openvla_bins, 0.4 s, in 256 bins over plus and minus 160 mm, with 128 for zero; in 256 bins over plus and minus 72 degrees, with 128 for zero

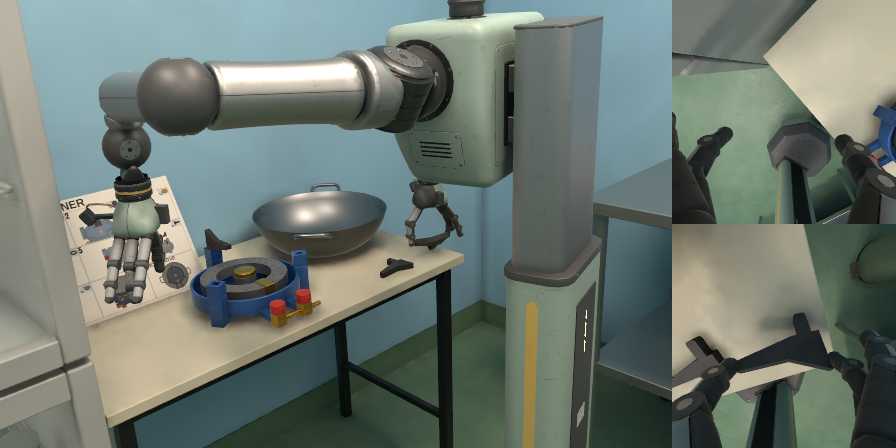R 250 31 1788, 8 94 33, 90 -21 39, 92, tips 0 -57 145, 23 82 143, 0 53 147, -23 78 145. L -327 94 1170, 5 95 32, 9 -32 94, 108, tips 0 64 145, 23 -102 129, 0 -62 147, -23 -103 129. Base. Camera 684, -7 -94 -32

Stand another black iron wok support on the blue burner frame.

117 109 122 126 129 127 154 128 140 126 128 124 130 128 111 123 128 129 128 128 128 128 128 128 128 217 128 128 128 128 128 128 128 128 128 128 128 128 128 128 128
